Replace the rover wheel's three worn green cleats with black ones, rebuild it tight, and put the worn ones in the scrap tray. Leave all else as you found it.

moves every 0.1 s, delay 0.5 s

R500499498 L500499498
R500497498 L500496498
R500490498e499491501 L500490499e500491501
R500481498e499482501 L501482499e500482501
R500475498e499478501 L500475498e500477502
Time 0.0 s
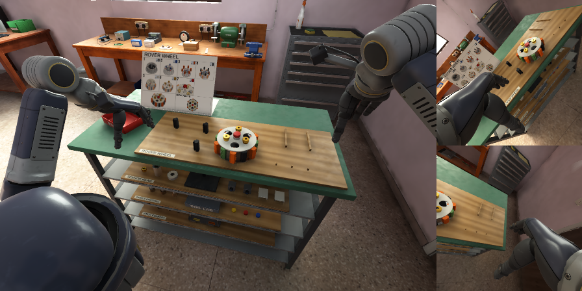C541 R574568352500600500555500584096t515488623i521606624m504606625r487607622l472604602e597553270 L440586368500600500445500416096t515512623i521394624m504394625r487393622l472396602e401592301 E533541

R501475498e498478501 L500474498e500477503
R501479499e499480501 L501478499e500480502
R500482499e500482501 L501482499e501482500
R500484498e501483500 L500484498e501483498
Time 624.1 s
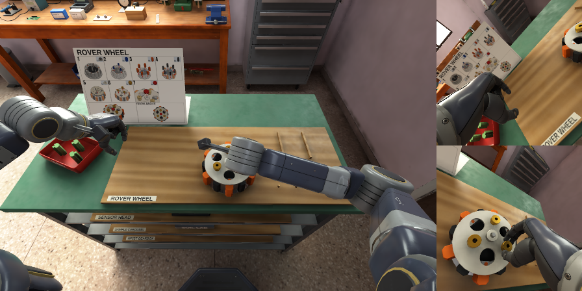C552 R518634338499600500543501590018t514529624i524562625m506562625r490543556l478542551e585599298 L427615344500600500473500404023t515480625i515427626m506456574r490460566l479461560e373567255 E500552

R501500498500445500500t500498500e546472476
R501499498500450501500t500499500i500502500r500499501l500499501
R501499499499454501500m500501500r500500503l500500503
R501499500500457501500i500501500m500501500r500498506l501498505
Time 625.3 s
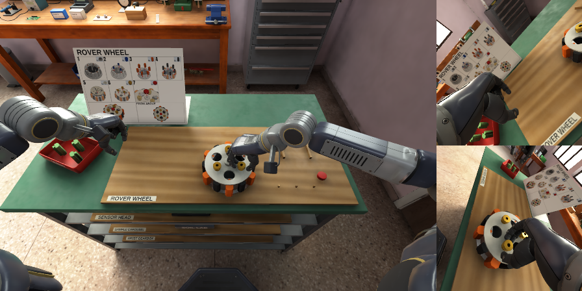C552 R519635338501600500407501537029t515524624i524569625m506568625r490540562l478539557e609576290 L427615344500600500473500404023t515480625i515427626m507456574r490460566l479461560e373567255 E500552

R500499500500442500500t500503500i500497500m500497500e452488535
R500499499500442500500t500505500i500496500m500496500
R500499499501445499500i500495500m500495500e451485525
R501499499501463499500t500504500i500495500m500495500
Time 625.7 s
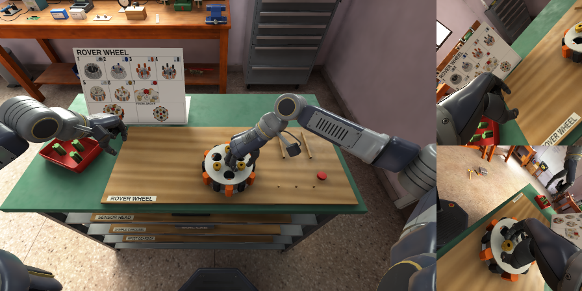C552 R519634338501600500405501469029t515524624i524569625m506568625r490540566l479539559e601580297 L426615344500600500473500404023t515480625i515427626m507456574r490460566l479461560e373567255 E500552

R501499499500486499500i499499500m500499500
R502500499500517499500t500512497i499496499m500497498r500500498l500501498
R502500500501544499500t501520493i498493497m500493496r500500497l501500497e535510484
R502500499501556500500t502523492i498491497m500491496l501500497e547511476
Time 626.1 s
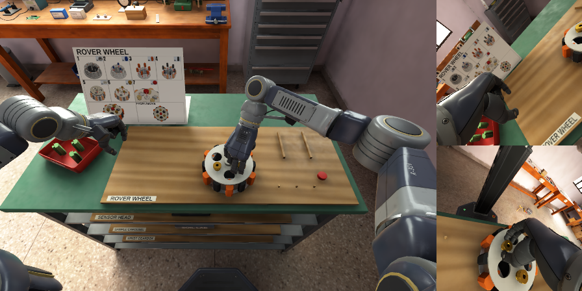C552 R518634338499600500462500407023t515527624i524565625m506565625r490540566l479539560e582575311 L427615344500600500473500404023t515480625i515427626m507456574r490460566l479461560e373566255 E500552

R501500499500559500500i498489497m500489496r500500497l501501497
R501500499500559500500r500500497l501500498e546510465
R501499499501558500500t504521493r500500497l500500498
R500500499501552501500r500500497l500500498e533499470
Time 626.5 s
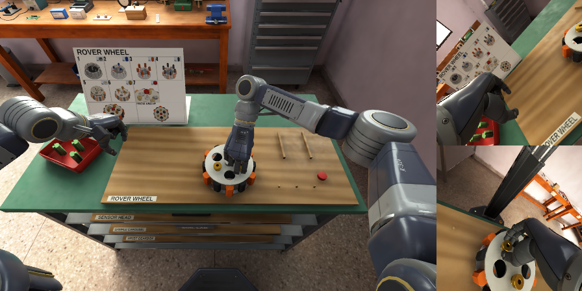C552 R519634338501600500463500407020t515529624i524564625m506564625r490540565l478539559e577574314 L427615344500600500473500404023t515480625i515427626m507456574r490460566l479461560e374567255 E500552

R500500499501545501500
R501499499500541500500r500501497l500501498
R501500499500538500500e510496489
R500500498500537500500
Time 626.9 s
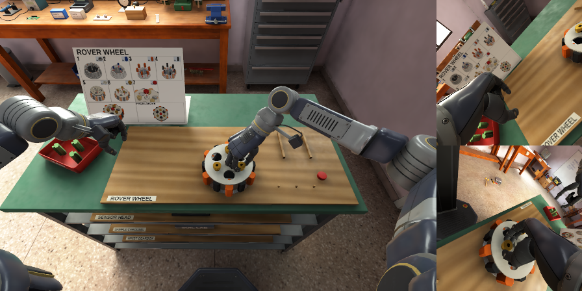C552 R519634338501600500405501470018t514530624i524563625m506564625r490540561l479540555e597578301 L426615344500600500473500404023t515480625i515427626m507456574r490460566l479461560e373567255 E500552

R500500498500537500500i498489496r499501499l500501499
R500500498500539500500
R500500499500542500500
R500500499500545500500r500501499l500501499
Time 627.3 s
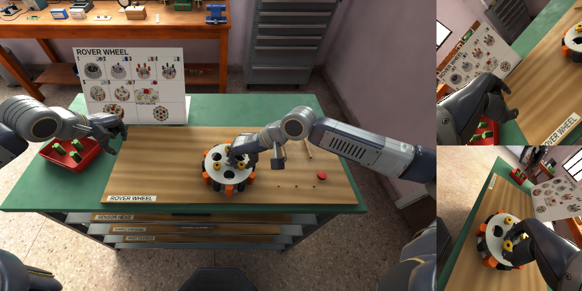C552 R519634338501600499407501537018t515530624i524563625m506563625r490540558l479540553e608576291 L427614344500600500473500404023t515480625i515427626m507456574r490460566l479461560e373567255 E500552

R500500499500551499500
R500500500500557499500e451529527
R500500500500559499500
R500499499500553499500t503516495i499493498m500493497r500501500e445519522
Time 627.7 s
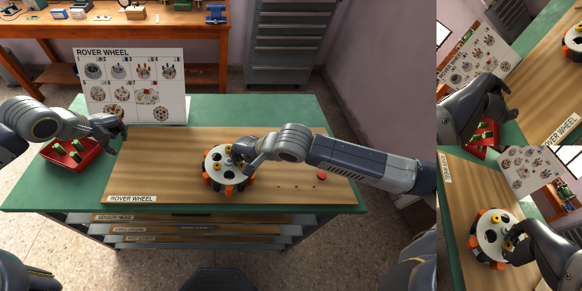C552 R519634338500600499442501582018t514530624i524563625m506563625r490541557l478541552e609580289 L426615344500600500473500404023t515480625i515427626m507456574r490460566l479461560e373567255 E500552

R500499499500530499500t501505499i500498500m500498500r500501500
R501500499500502499500t501499500i500501500m500501500r500499500
R501500499499472499500t501498500i500503500m500502500r500499500e526489493
R501500499499451499500t501497500i500504500m500503500
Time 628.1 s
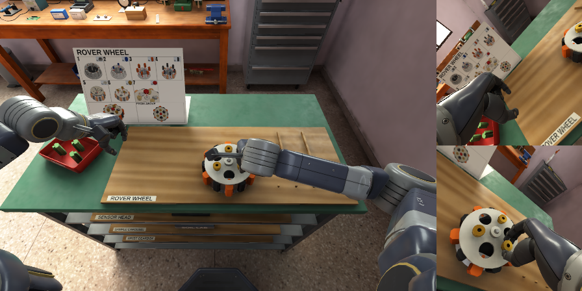C552 R518634338499600500518501598018t514530624i524562625m506563625r490542556l478542551e594593296 L426615344500600500473500404023t515480625i515427626m507456574r490460566l479461560e373567256 E500552

R502500499500443499500i500504500m500504500e554476476
R502500498500443500500t500498500i500503500m500503500
R501500498499449500500t500499500e538469481
R501500498499454500500i500501500r500498502l500499501
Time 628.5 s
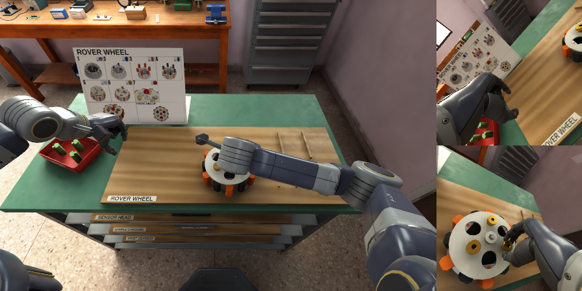C552 R519634338499600500544500590021t513528624i524563625m506564625r490542556l478542551e582598301 L427615344500600500473500404023t515480625i515427626m507456574r490460566l479461560e374567255 E500552

R501500499500457501500t501500500i500501500r500499506l501498505
R501499500500461501500r500499505l500498504
R501499500500463501500m500501500l501498506
R501499500499463501500r500500502
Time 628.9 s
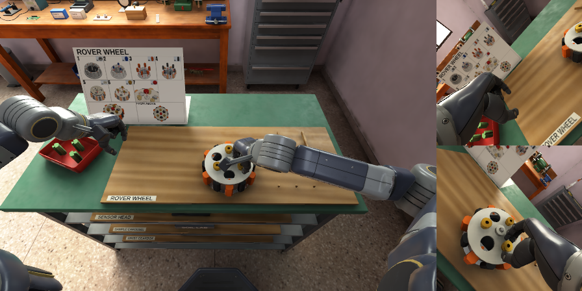C552 R518634338501600499455501589028t514525624i524568625m506568625r490542556l478542551e605585291 L426614344500600500473500404023t515480625i515427626m507456574r490460566l479461560e373567255 E500552

R501499500500462501500r500500502l501499504
R499499499500461501500r500500502e483521511
R499499499500457500500r500500502l500500501
R500500499500450500500r500500502
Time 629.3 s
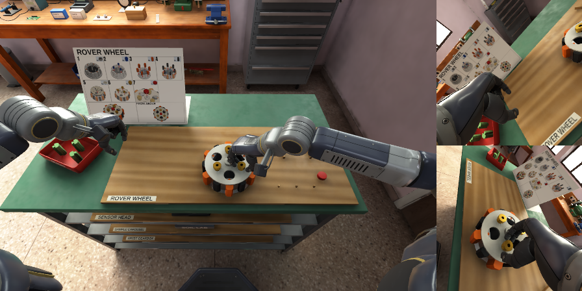C552 R519634338502600500416501554029t515525624i524568625m506568625r490540561l478540555e610575290 L427615344500600500473500404023t515480625i515427626m507456574r490460566l479461560e373567255 E500552

R501500499500444500500r500500502
R500500499500442500500e454489537
R500499499500442499500t500505500i500496500m500496500e450479536
R500499499500442499500e448478531
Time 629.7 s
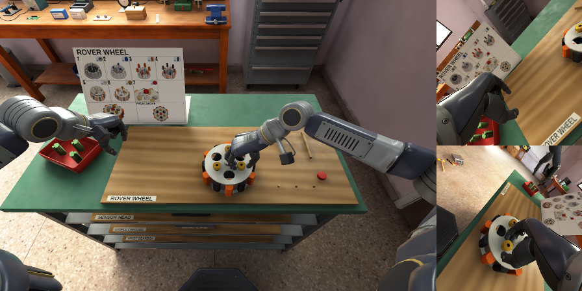C552 R518634338501600500400501498029t515525624i524569625m506569625r490540564l479539559e606578293 L426615344500600500473500404023t515480625i515427626m506456574r490460566l479461560e373567255 E500552

R501499499500451500500t500505500i500496500m500495500
R501499500500473499500t500499500i500496500m500495500
R501499499501492499500t499502499i499500500m500501500
R502500499t500509498i499497499m500498499r500500499
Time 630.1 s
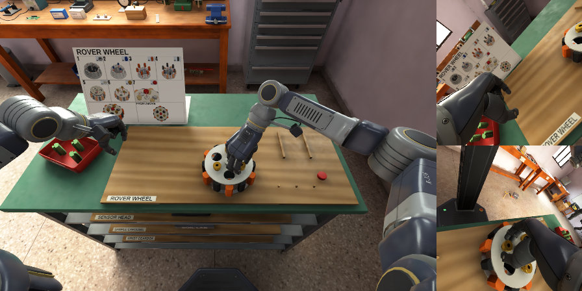C552 R518634338500600500435500424029t515525624i524569625m506569625r490540566l479539559e590578306 L427615344500600500473500404023t515480625i515427626m507456574r490460566l479461560e373566255 E500552

Rt501519495i499494498m500494497r500500497l501500498
Rt502524492i499490497m499491496
Ri499490497r500500497l501500497
R501500498500509500500t503520494i498489497m500491497r500500497
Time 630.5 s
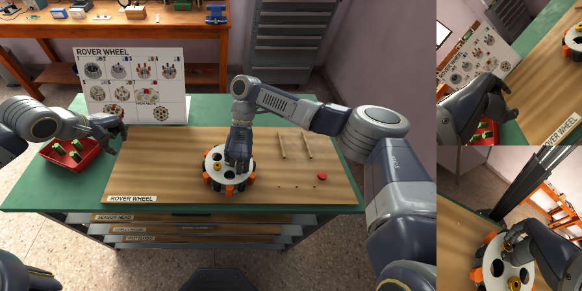C552 R518634338500600499486499401022t516527625i524564625m506563625r490540566l479539559e574572315 L427615344500600500473500404023t515480625i515427626m507456574r490460566l479461560e374566255 E500552

R501500498500532500500t503514496i499492498m500494498r500500497l501500497e525506490
R501500499501551500500t503517495i498491498m500493498r500500497
R502500499500558500500t503520494i498490497m499492497r500500497l500500498e549512472
R502500499500559501500t503522492i498489496m500491496l500500498
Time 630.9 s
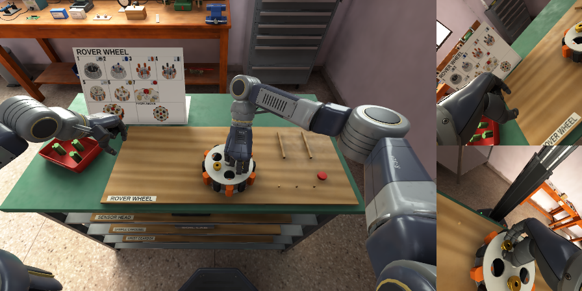C552 R519634338500600500486500401018t514530624i524564625m506563624r490540563l479539557e574572315 L427615344500600500473500404023t515480625i515427626m507456574r490460566l479461560e373566255 E500552

R501500499500559500500r500501498l500501498e544508465
R501500499500556500500
R500500499501548501500t504521493r499501499l500501499e529497473
R500500499501543501500
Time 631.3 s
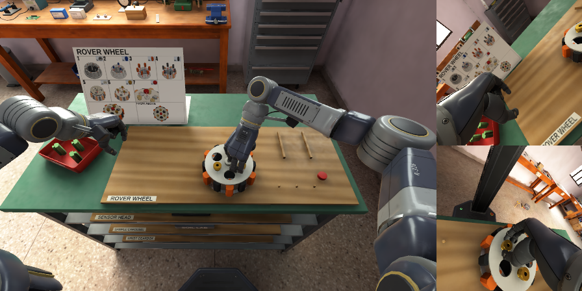C552 R519634338501600501437501422018t514530624i524563625m506563625r491540560l480539554e584575311 L427615344500600500473500404023t515480625i515427626m507456574r490460566l479461560e373566255 E500552

R500500499500540500500t504522493r499501499l500501499
R500500499500537500500e508495492
R500500498500536500500
R500500498500537500500m499492497r500502499l500501499
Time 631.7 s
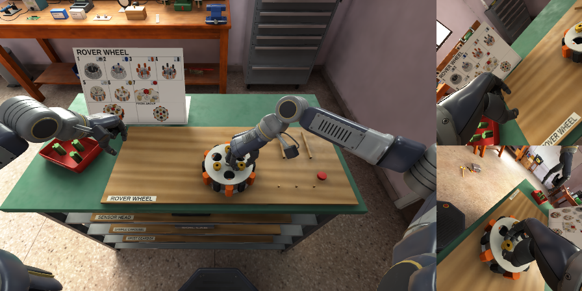C552 R519634338501600499400501497018t514530624i523563625m507563624r491541558l479540552e603578297 L426615344500600500473500404023t515480625i515427626m507456574r490460566l479461560e373567255 E500552

R500500499500539500500
R500500499500542500500
R500500499500547500500
R500500500500553499500e459532522
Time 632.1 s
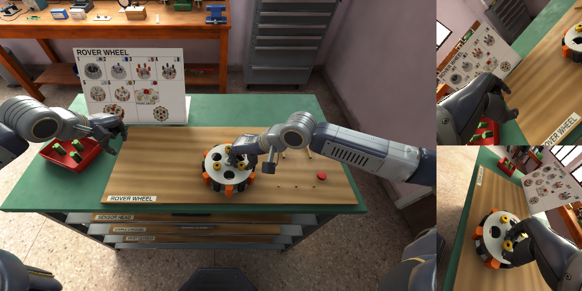C552 R519635338501600499415501553018t515530624i523563625m507562624r490541557l479541551e610575290 L427615344500600500473500404023t515480625i515427626m507456574r490460566l479461560e373567255 E500552

R500500500500558499500
R500500501500560499500e441524528
R500500500500547499500t502513496i499494498m500496498
R500500500500522498500t501502500i501500500m500499500
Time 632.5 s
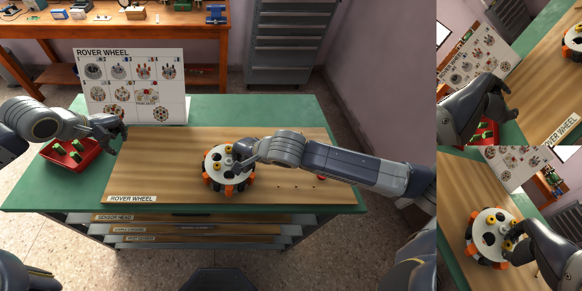C552 R519635338500600499461501592018t515530624i523563625m506562624r490543556l478542551e606583290 L426615344500600500473500404023t515480625i515427626m507456574r490460566l479461560e373567255 E500552

R501500500500493499500t501499500i500502500m500501500
R501500500500465499500t502498500i500503500m500503500e533486490
R502500499499448499500t501498500i500505500m500504500
R502500498499443500500i500503500e554474474
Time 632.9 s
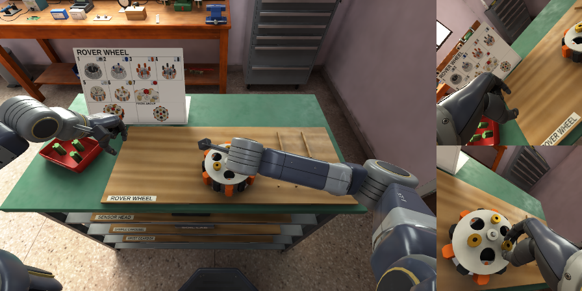C552 R518634338499600500543501590018t514529624i523563625m506562624r490543556l478542551e586596300 L427615345500600500473500404023t515480625i515427626m507456574r490460566l479461560e373566256 E500552

R502500498500445500500t500499499
R502500498500450500500e534467483
R501500499499454501500t500499500r500499502l500499501
R501499499499459501500i500501500m500501500r500497503l500498504
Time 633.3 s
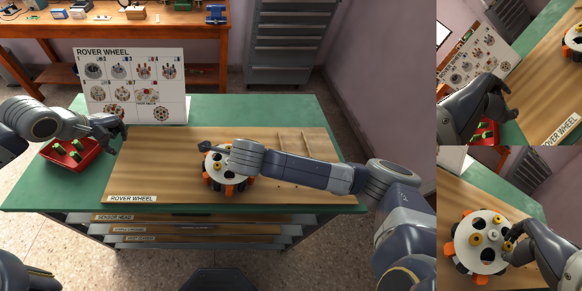C552 R518634339500600500520500598024t515526625i523565625m506565624r490543556l478542551e588595300 L427615344500600500473500404023t515480625i515427626m507456574r490460566l479461560e373567255 E500552

R501499500500463501500m501502500r500498506l501498506
R501499501500465501500r500500504l500500504
R501499501500464501500i500501501m500501501r500500503l500500502
R500498500500462501500r500500502l500500502e489517507
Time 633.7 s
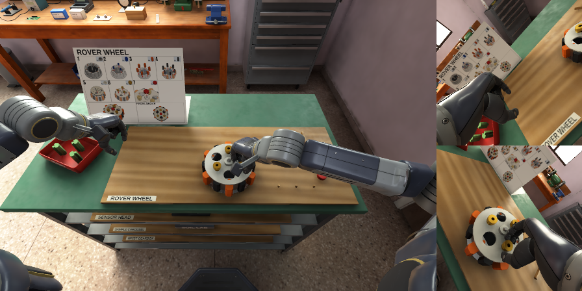C552 R518635338501600499443501582027t515525624i523568625m506567625r490543556l478542551e606582291 L426615344500600500473500404023t515480625i515427626m507456574r490460566l479461560e373567255 E500552

R499499498500460501500m500501501r500500502e482525511
R500500498500455500500r500500502
R500500499500448499500r500500502l501500502
R500500500500444500500e458494536
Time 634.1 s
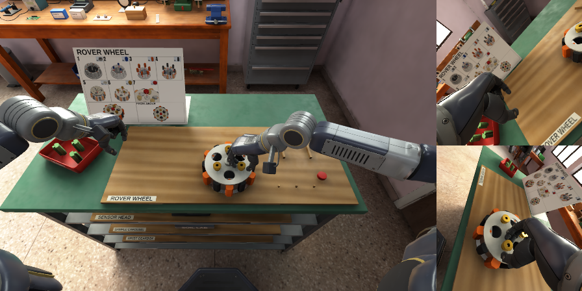C552 R519635338501600500408501539029t514524624i523568625m506568625r490541562l478540556e610572291 L427615344500600500473500404023t515480625i515427626m507456574r490460566l479461560e373567255 E500552

R500500499500443500500t501502500i500498500m500499500r500499502l501499502
R500499499500442500500t501506500i500494500m500494500e450486532
R501499499500442499500i500494500
R501499499500457499500t500505500i500494500m500494500
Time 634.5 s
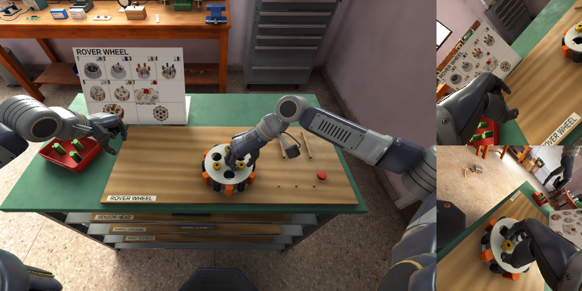C552 R519634338501600500403501475030t514524624i523569626m506569626r490541564l478540558e603579296 L426614344500600500473500404023t515480625i515427626m507456574r490460566l479461560e373566255 E500552

R501499499500478499500t500505499i500497499m500498499l500500499e480491509
R502500500501508499500t500513496i499493497m500496497r500500498l500500498
R502500500501538499500t501522493i498489496m500492496r500500497l501500497
R502500499500554500500t502521492i498488496m500491496r500500497e545512477
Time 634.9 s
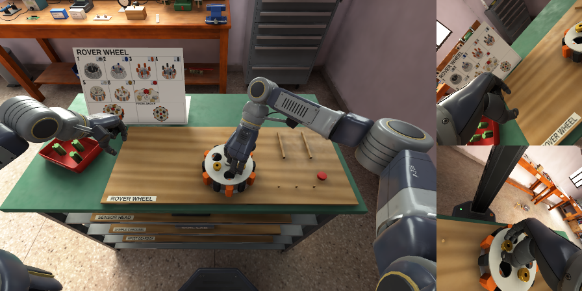C552 R518635338499600500457500410023t515527625i524566626m506566626r490540566l479539560e584576310 L427615344500600500473500404023t515480625i515427626m507456574r490460566l479461560e373567255 E500552

R502499499500558500500t504521492i498487496m499490496r500500497l501501497
R501499499500559500500t505521493r500500497e546513466
R501499499501559500500r500500497l500500498e543508464
R501499498501554500500r500500497l500500498
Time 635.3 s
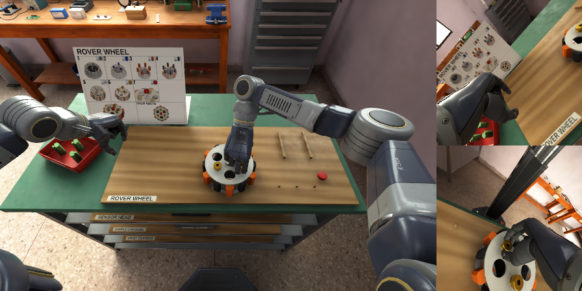C552 R519634338501600500469500405018t514530624i524564625m506563625r490540565l479539559e576573315 L427615344500600500473500404023t515480625i515427626m507456574r490460566l479461560e374566255 E500552

R501499499501547501500e526496475
R500499499500542501500r500501497l500501498
R500499498500539500500e512495488
R500499498501537500500
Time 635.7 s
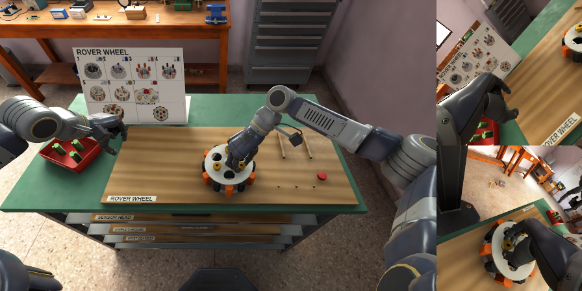C552 R519635338501600499407501464017t514531624i524564625m506562624r490540561l479540555e596579302 L427615344500600500473500404023t515480625i515427626m507456574r490460566l479461560e373567255 E500552

R500499498500537500500t505522493r500501499l500501499
R500499498500538500500e494518498
R500499499500541500500
R500499499501543500500i498487496m500492497r499501499l500501499
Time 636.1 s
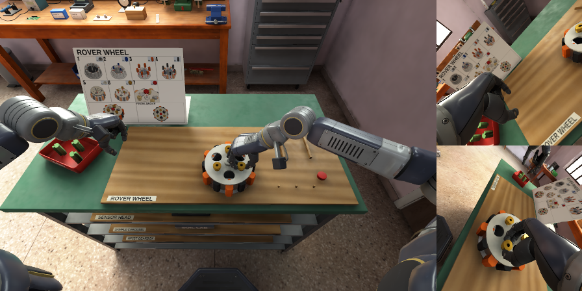C552 R519635338501600499405501532017t514531624i524564625m506562624r490540558l479540553e608578291 L426615344500600500473500404023t515480625i515427626m507456574r490460566l479461560e373567255 E500552

R499499499501549499500e467529518
R499499500500555499500
R499499500500558499500e444525528
R500499500500558499500t505519494i498489497m500493498r500501499
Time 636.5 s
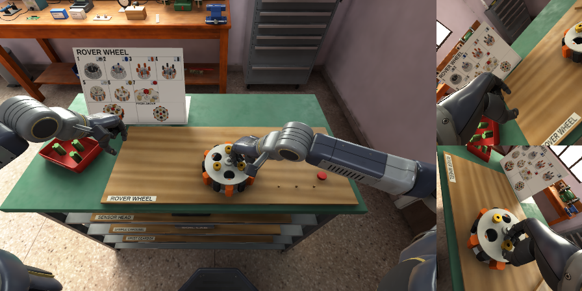C552 R519635338500600499438501579017t514531624i524564625m506562624r490541557l478541552e609581288 L427615344500600500473500404023t515480625i515427626m507456574r490460566l479461560e373567255 E500552

R500499499500538499500t502508498i499496499m500497499r500501500
R500499499500511499500t501500500i500501500m500501500r500499500e487500507
R500499500500480499500t501498500i500502500m500502500r500499500
R501500500500456499500t501498500i500503500m500503500e543483486
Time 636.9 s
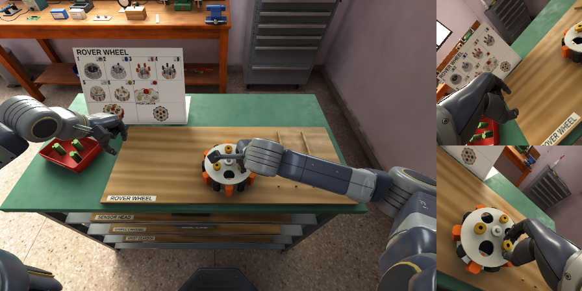C552 R518635338499600499510501599017t514530624i524563625m506561624r490542556l478542551e595594294 L426615344500600500473500404023t515480625i515427626m507456574r490460566l479461560e373567256 E500552

R501500499500444499500t501497500i500505500m500504500
R501500498500442500500t500497500m500504500r500499502l500499503e551473475
R502500498500446500500r500499506
R502500498499451500500t501499500m500502500r500499505l501498506
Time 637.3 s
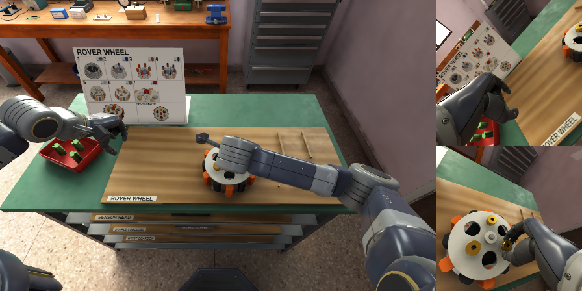C552 R519635338499600500548501588020t513528625i524564626m506563625r490542556l478542551e581600300 L427615344500600500473500404023t515480625i515427626m507456574r490460566l479461560e374567255 E500552

R501500499499455501500t501500500l500499503
R501499500500460501500t501501500r500500502l500500503
R501499500500463501500m501501500r500500502l500500502
R501499500500464501500r500500502
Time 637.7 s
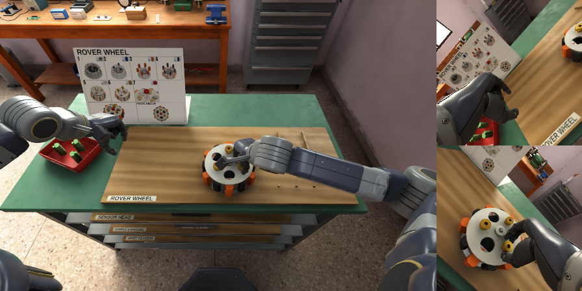C552 R518635338501600500468501595029t514524625i524569626m506567625r490541557l478541552e600591292 L427615344500600500473500404023t515480625i515427626m507456574r490460566l479461560e373566255 E500552

R501499500500462501500r500500502
R499499499500460501500r500500502l501500501
R499500499500458500500r500500502e477517517
R500500499500451499500
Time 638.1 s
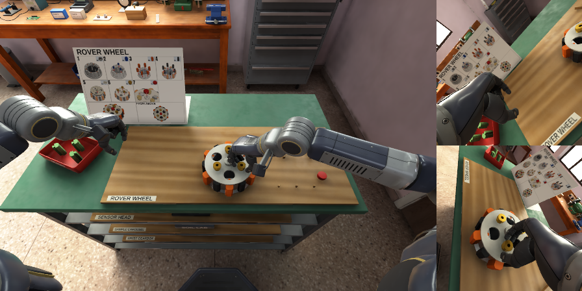C552 R519635338501600499417501556030t515524625i524569626m506569625r490540562l478540557e610578289 L427615344500600500473500404023t515480625i515427626m507456574r490460566l479461560e373566255 E500552

R500500498500445500500r500500501l500499501
R500500499500442500500e456489537
R500500499500442499500t500506500i500494500m500495500e452478537
R500499499500442499500
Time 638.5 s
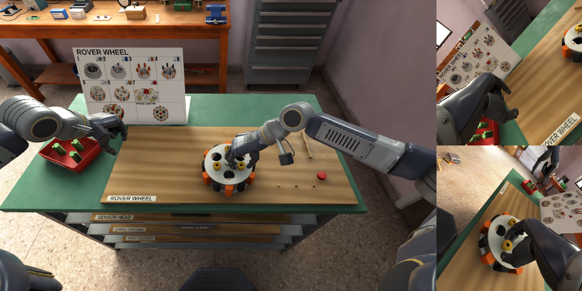C552 R518634339500600500400500501029t515525625i524569626m507569625r490540565l478540559e606578293 L426615344500600500473500404023t515480625i515427626m507456574r490460566l479461560e373567255 E500552

R501498499500447499500t500506500i500494500m500495500e453484523
R501499499500469499500t500501499i500499499m500495500
R501499499500490499500t500507498i499496499m500498499
Rt500516495i499492498m499495498r500500497l501500498
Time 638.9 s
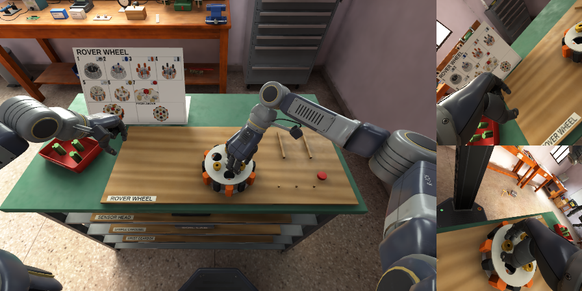C552 R518635338500600500432500427029t515525625i524569626m507569625r490540566l478539560e591579305 L427615344500600500473500404023t515480625i515427626m507456574r490460566l479461560e373566255 E500552

R502500500t501524492i498489497m499492496
R501499500501500500500t501524492m499491496r500500497l501500497
R501499499i498488496m500490496r500500497l501500497
Rr500500497
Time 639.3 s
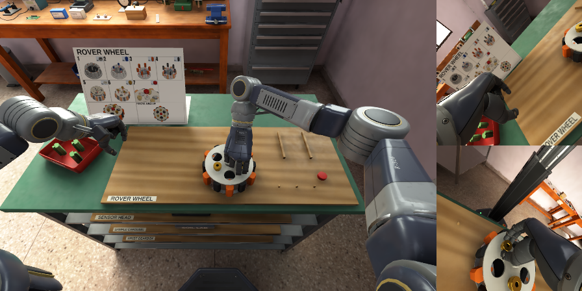C552 R519635338500600500486500401021t516528625i524564626m507564626r490540566l478539560e574573315 L427615344500600500473500404023t515480625i515427626m507456574r490460566l479461560e374567255 E500552

R501499499500505500500t500521493i498489496m500491496r500500497l500500498
R501500499500527500500t500519494i498490497m500492497r500500497l500500498e520506492
R501500499501548500500t500517494i499491497m500493497l500500498
R501500499501557500500t501516495i499492497r500501498l500501498e548512474
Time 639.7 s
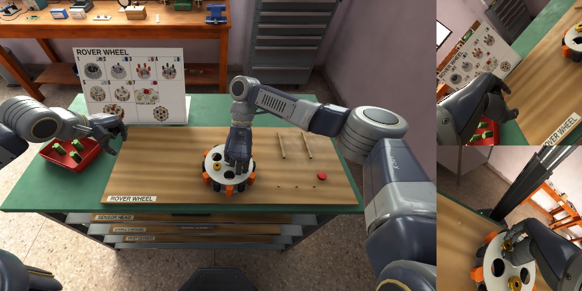C552 R519635338500600500486500401018t516531624i524563626m506564625r490540563l479539557e573573315 L427615344500600500473500404023t515480625i515427626m507456574r490460566l479461560e373567255 E500552

R501500499500559501500t501515496i499492498r500501498l500501498
R501500499500559501500t502514496i498493498m500493498e545510465
R501499500500557500500r500501499l500501499
R500499500500550500500t503514496l500501499e529498473
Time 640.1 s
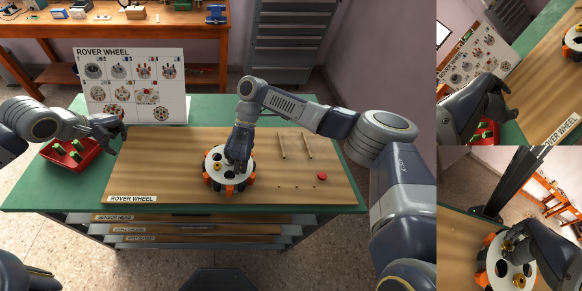C552 R519635338501600500459501409018t515530624i524563625m506564625r490540559l479539554e578574314 L427615344500600500473500404023t515480625i515427626m507456574r490460566l479461560e374567255 E500552

R500500500500543501500r499501499
R501500499500540501500i498494498m499494497r499501499l500501499
R501500499500539500500t502514496r499501499e510495490
R500500499500537499500r500502499
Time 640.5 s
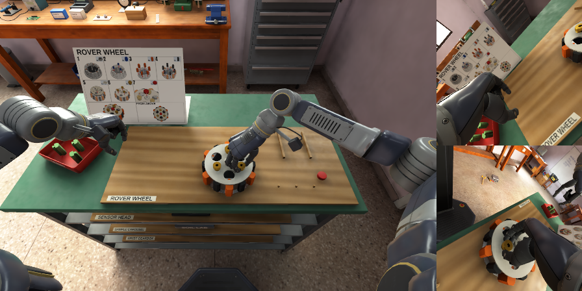C552 R519635338501600500403501474018t514530624i524563625m507564625r490540557l479540552e598579300 L426615344500600500473500404023t515480625i515427626m506456574r490460566l479461560e373567255 E500552

R500500499500537500500
R500500499500540500500
R501500500500543500500
R501500500501546500500
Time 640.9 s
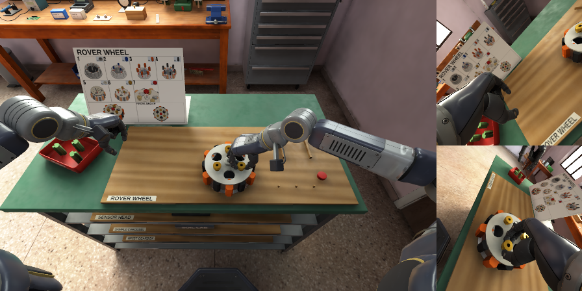C552 R519635338500600499408501539018t515530624i524563625m506564625r490542556l478541551e609577291 L427615344500600500473500404023t515480625i515427626m507456574r490460566l479461560e373567255 E500552

R500500500500552499500
R500499501500557499500e448528527
R501499501500559499500
R501500500500550499500t502508498i500496499m500497499e449517520
